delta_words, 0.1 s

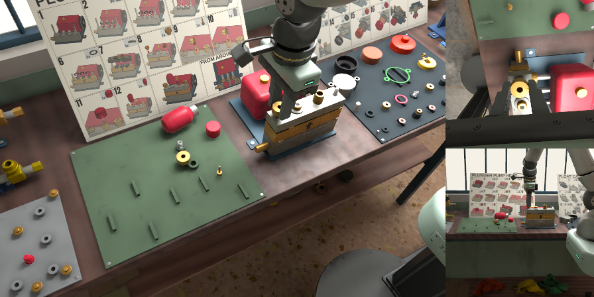R 112 490 460, 0 100 0, -45 0 89, 26. Camera 621, 1 80 60, 100 -1 0

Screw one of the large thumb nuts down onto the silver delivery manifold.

R down 1 cw 25 close 8
